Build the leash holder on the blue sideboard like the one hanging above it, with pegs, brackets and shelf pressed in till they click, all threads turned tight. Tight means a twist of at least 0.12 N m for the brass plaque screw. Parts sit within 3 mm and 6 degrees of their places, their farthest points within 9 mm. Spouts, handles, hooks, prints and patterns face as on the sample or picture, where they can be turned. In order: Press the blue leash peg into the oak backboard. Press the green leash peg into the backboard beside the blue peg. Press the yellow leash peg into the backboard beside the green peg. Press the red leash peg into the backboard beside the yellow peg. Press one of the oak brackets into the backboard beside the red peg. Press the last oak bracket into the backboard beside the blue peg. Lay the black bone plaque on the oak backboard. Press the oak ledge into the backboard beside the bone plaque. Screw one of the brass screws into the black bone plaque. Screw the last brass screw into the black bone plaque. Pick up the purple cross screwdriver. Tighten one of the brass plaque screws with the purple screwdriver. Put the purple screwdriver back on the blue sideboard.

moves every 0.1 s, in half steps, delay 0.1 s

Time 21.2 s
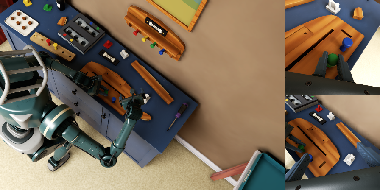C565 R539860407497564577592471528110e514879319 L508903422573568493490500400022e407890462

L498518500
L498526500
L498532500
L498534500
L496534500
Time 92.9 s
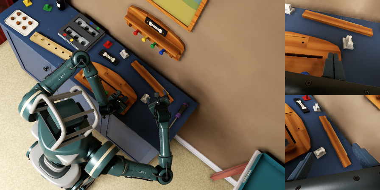C565 R575862406497564577581457540090e583862298 L537892412554560559573500432000e471815428

hold
R511516521496496504497 L498492506500502502500e492486502
R522534543489492509500 L495486516498506506540e477476511
R531550562487488515500 L488488531497514512540
R536560570485486517500 L483494545497520516540
R538568570483486517500 L479498557497524520540
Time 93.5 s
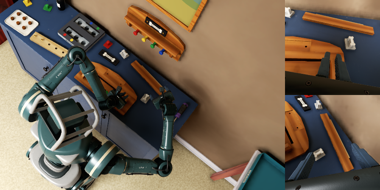C565 R581871416486569571581467549087e583865307 L536889417555564554568504427018e466811431

R534570566485486517500 L476500565495528520537
R527572558487488515500 L474502567495530520500e422478534
R519574549487488515500 L474504567495530520500e422490532
R514574539487488515500 L476506567497532518500e422514538
R506574530489490513500 L476506569495532516500e422530540
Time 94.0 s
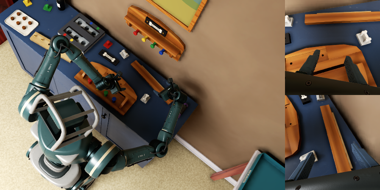C565 R588890432465574558577488562087e578866331 L529890435554576537545511411059e445806441

R501566522491492512500 L474506569495534514500e424536536
R497554512493494510500 L476506567497534514500e432540528
R496540508496496506500 L476508567497536512500e441542523
R496526504496496504500 L476510567495536510500
R498512500 L476510569496536508500
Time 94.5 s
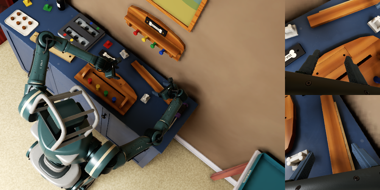C565 R588904437455574550573499568087e572865346 L522892454552584516513511401059e425816450

R500504500 L476510567496536508500
L476512567496538506500
L476512567496538504500
L476514567496538502500
L476516565494536500500
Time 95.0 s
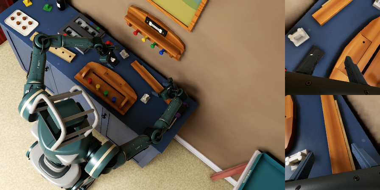C565 R588905437454574549573500568087e571865348 L515895473549587495479506402059e419829453

L479520563494534500500
L481520557496532498500
L485520547496528498500
L488520537498522498500
L495520522498516498500
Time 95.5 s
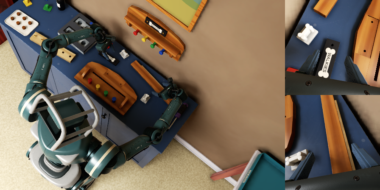C565 R588905437454574549573500568087e571865348 L509900488545586475451501413059e427841454

L497518512498510498500
L500510504
hold
L500500500
hold
hold
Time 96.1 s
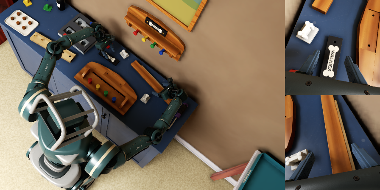C565 R588905437454574549573500568087e571865348 L508903490545585472446500416059e432844453

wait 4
L498516500500502500500
L494530500
L496532498
R498500500 L498526498
L500524496
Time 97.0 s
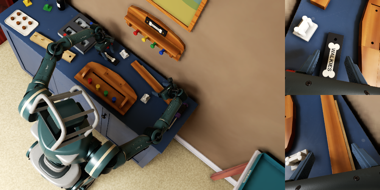C565 R588905437454574549573500568087e571865348 L508908490544585471445500416059e433847452

L502522498
L502514500
hold
hold
L500500500500500500460
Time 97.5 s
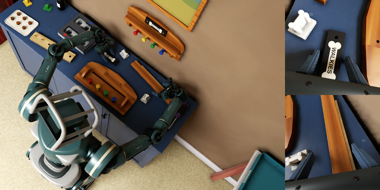C565 R588905437454574549573500568087e571865348 L508913489544585471445500416059e433849452

L500500500500500500460
L500500500500500500460
L500500500500500500460
L500500500500500500490
L500500500500500500490
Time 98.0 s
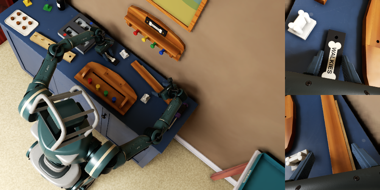C565 R588905437454574549573500568087e571865348 L508913489544585471445500416042e433849452

L500500500500500500490
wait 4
L500490500
L500480500500496502500
L500480500498488508500
L500486500495482512500
L500486496493478516500
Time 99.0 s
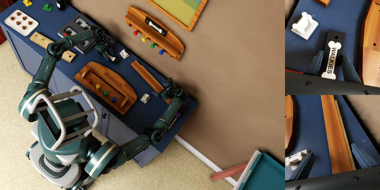C565 R588905437454574549573500568087e571865348 L508909489543586473450497413042e432847452

L500484494493472518500
L501484490495470520500
L501486490495468520500
Re500500500 L501488488495468518500e502468500
L503490486495468518500
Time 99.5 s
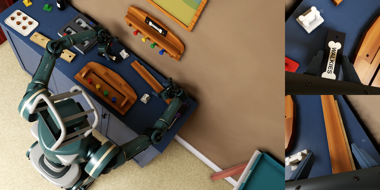C565 R588905437454574549573500568087e571865348 L508905487534591479478486404042e432841453

L503490484495468518500
L503490484497466518500
L503492484497466516500
L503492484499466516500
L503492484499466516500
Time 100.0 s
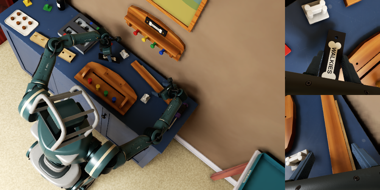C565 R588905437454574549573500568087e571865348 L509903483525596485512481402042e434834452

L503494482499466516500
L503496482499466514500
L503496482501466514500
L503494484501466514500
L503496484503464514500
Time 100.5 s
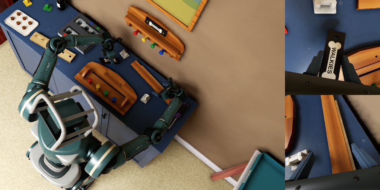C565 R588905437454574549573500568087e571865348 L510901478515598492545486412042e436828451

L503496482503464512500
L503496482503466512500
L503496482503466512500
L503498484505466510500e514494495
L503498490504480506500
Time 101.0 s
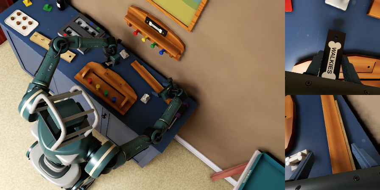C565 R588905437454574549573500568087e571865348 L511900474505600499573495431042e441823448

L500500496
L500500500500498500500
hold
hold
L500498492502486504500
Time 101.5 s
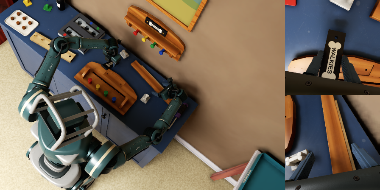C565 R588905437454574549573500568087e571865348 L511900473504600500577497436042e442823448

L503498486506470508500
L505498482507466510500e518498493
L503500482507466510500e516504495
L503500482510464509500
L503500482510464509500
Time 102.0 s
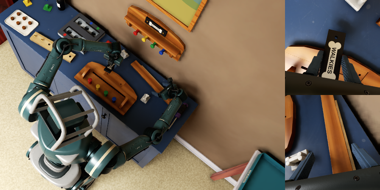C565 R588905437454574549573500568087e571865348 L512900469495600506591507460042e446822447

L503498482510464509500
L503500482512464507500e518502493
L503500482512466507500e516508495
L503502482512466507500e523500489
L505502482514466507500
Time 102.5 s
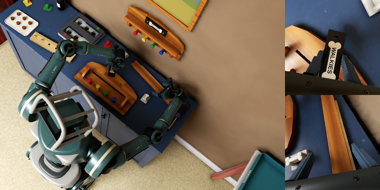C565 R588905437454574549573500568087e571865348 L513900464485598513599516494042e451821444

L503502482514466505500
L503502484514466505500e519508491
L503502482514466505500e518514493
L503504482516466503500
R502500500 L505504484518466503500
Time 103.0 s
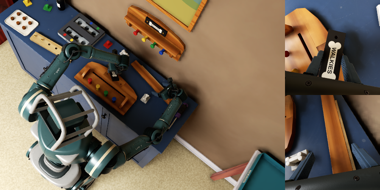C565 R588905437454574549573500568087e571865348 L514901459475595519594519528042e457821441

L503504484518466503500
L503506484518468503500e523510487
L503508484518468503500e519520491
L503510484518468501500
L503512486520468501500
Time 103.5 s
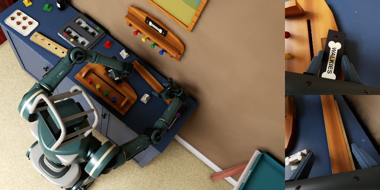C565 R588905437454574549573500568087e571864348 L515903454466590526579513559042e464824437

L503510490520470501500
L500512492518474499500
L500512496514480499500
L498510498510484501500
L498508498508488500500
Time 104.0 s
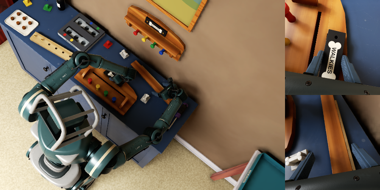C565 R588905437454574549573500568087e571865348 L515906452459586531562502578042e470826433

L500504500
hold
hold
hold
L502500500498500504500
L504502500498498508500
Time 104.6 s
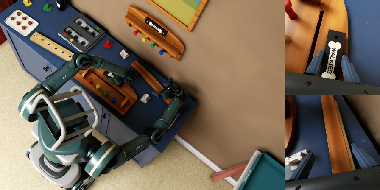C565 R588905437454574549573500568087e571865348 L515907452457585531559500581042e471827432

L504506498
L502508500
L502504500
L504502500
L506500500
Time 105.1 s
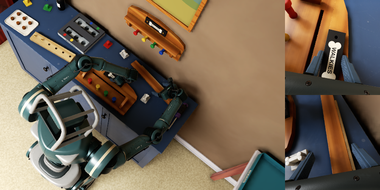C565 R588905437454574549573500568087e571865348 L516908452454584530558503581042e473830430

L506502500500500498500
L504502500502500496500
L502504500502500494500
L498504500502500494500
L496504500504500494500
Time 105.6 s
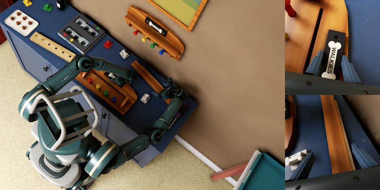C565 R588905437454574549573500568087e571865348 L516908452456584531559501581042e473830431

L496502500
hold
hold
R502512504 L498502500498500500511
R506524508498500498500
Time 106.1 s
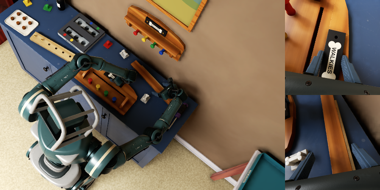C565 R588905437454574549573500568087e571865348 L516909452458585533559498581042e472829431

R503530510
R500526506
R498522504
R496518502
R496510502
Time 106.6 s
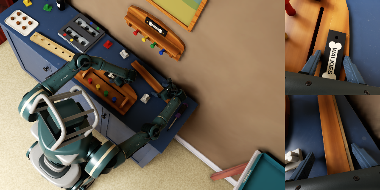C565 R589912439455575549573500568087e567863353 L516909452458585532559498581053e472829432

hold
hold
R498506502500500500460
R498506502500500500460
R498506502500500500460
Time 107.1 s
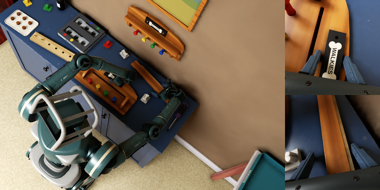C565 R589913439455574549573500568080e567864353 L516909452458585532559498581053e472829432

R498506500500500500460
R500506500500500500460
R500506502500500500460
R500506500498500500490
R500506500498500500490
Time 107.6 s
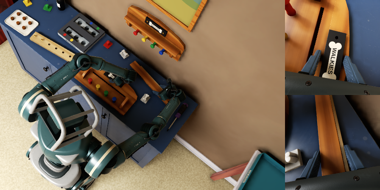C565 R588913439455574549573500568054e567864353 L516909452458585532559498581053e472829432

R500506500500500500490
hold
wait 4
L502498500
L506486498
L510470495500502498482
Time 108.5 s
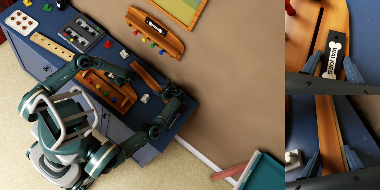C565 R588913439455574549573500568054e567864353 L516908452458585532559498581053e472829432

L510462493494504494500
R500504500 L508460492489508489500
R498484500498502504500 L504452492485512483500
R494462500495504510500 L503440490483514479500
R488442499493504514500 L497434490483516477500
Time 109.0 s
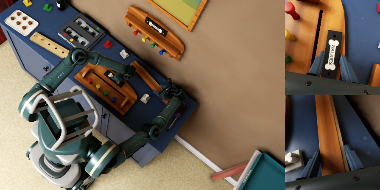C565 R588911439454574548574502567054e567864353 L518896450470591527565499576035e466821434

R478440497491506520500 L489432487483518477500
R466442496491506522500 L483436487483518477500
R456444494491506524500 L479438489483518475500
R442444491489508525500 L474438491485518475500
R432448490486508527500 L470442490487518477500
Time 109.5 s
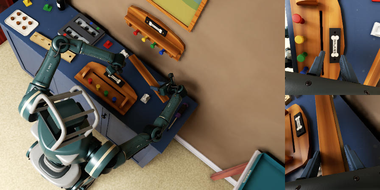C565 R579895438443569545575522562054e570862350 L514878447496599516576493565035e445809442

R420450490484508531500 L470450490487516479500
R412454489482508533500 L472460492489512481500
R407458487482508533500 L480470495493510486500
R407462487480508533500 L484476495497508490500
R405464487480506533500e486536491 L482470495497508490500
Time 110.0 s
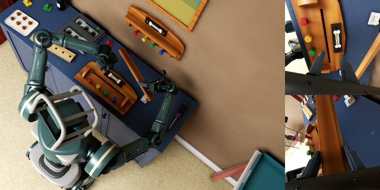C565 R555883434428557540569553549054e571869344 L507866445515599506582484555035e425807446

R401466487480506533500 L474460497495508488500e448494499
R401470487478506533500 L464450496493510484500
R403472487478504531500 L460444496493512482500
R401472487478502531500 L460452496495510484500
R403472487478502531500 L462462496495508488500
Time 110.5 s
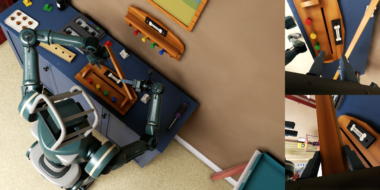C565 R528874431415541534552579532054e568878342 L498854443530595499584474548035e409808446

R413476487478502527500 L470478494497508490500
R424480490483502523500 L478494495498506492500
R442484493487500519500 L492512496498504492500
R460488494491500514500 L502524494496504492500
R480492499496500508500 L508526494496504494500
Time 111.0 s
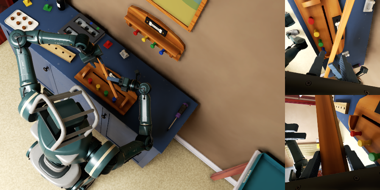C565 R507869428408527529533593516054e562884343 L493852442539592495584467544035e398812446

R494498500 L508520496498504496500
L506512498
L502504500
hold
L500498500500500498500
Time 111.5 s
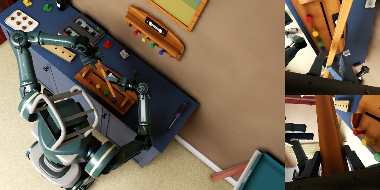C565 R505868427408526529531594515054e562885343 L494855441541591493584466543035e397814446

hold
hold
L508520502498500500500
L516538503498502498500
L520542501498502498500
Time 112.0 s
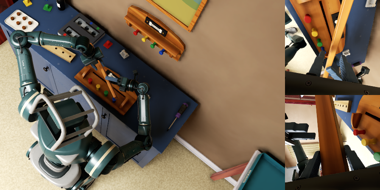C565 R505868427408526529531594515054e562885343 L495858442542590492583465543035e397815447

L518538497
L516536497
L514532497e514500503
L510520499
hold
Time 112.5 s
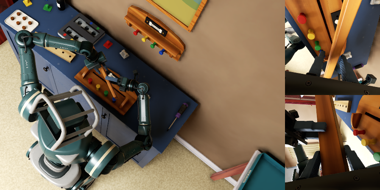C565 R505868427408526529531594515054e562885343 L500868441542590491584465542035e401818449

hold
L498500500500500500465
hold
hold
hold
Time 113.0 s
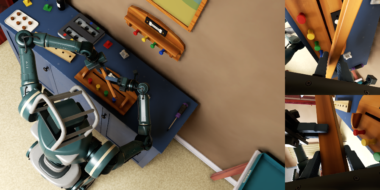C565 R505868427408526529531594515054e562885343 L500868441543590492583465542017e402817449

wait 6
L500498498
hold
hold
hold
R500500500500502500521
hold
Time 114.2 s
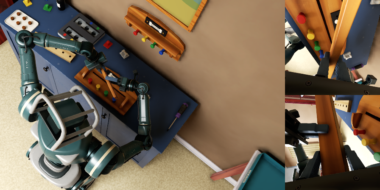C565 R505868427408526529531594515055e562885343 L500868441542590492583465542015e402817449

R500500500
hold
hold
hold
R510498497
R529492492
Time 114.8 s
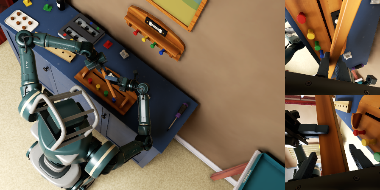C565 R506868427408526529531594515075e562885343 L500868441542590491584465542015e402817449

R541488486
R545488484
R543488486500500496500 L508504502498496502500
R539484490503504488500 L522514503494490506500
R549484491505508480500 L534528504489484509500
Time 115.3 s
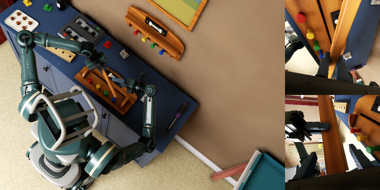C565 R517865424409528530534593515075e566882340 L501869441542591491583466545015e403817449

R563488487507510474500 L540542504489480513500
R575490484508512468500 L538554504487476515500
R581494482508514466500 L530564504487474515500
R583498485510514466500 L520568501487474515500
R583500485510514468500e522478467 L514570501489474517500
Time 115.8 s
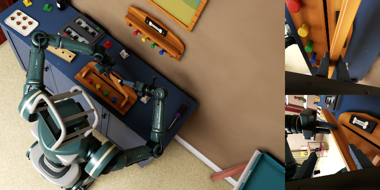C565 R536862420424548543559579516075e575874332 L511883442531594488575484565015e418819451

R577500484508512470500 L508566500489476515500
R565502488507510474500 L504558500491478514500
R551500491505508480500 L500546500493484510500
R538500492505508486500 L498536500496488508500
R522500495503504490500 L498522500498492506500
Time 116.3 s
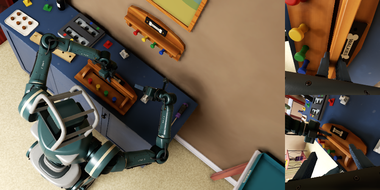C565 R554862417441561553577562514075e580868324 L512899442522596485561499579015e428825452

R508500498
R500500500500500500500 L500500500
hold
R500500500
hold
L498498498
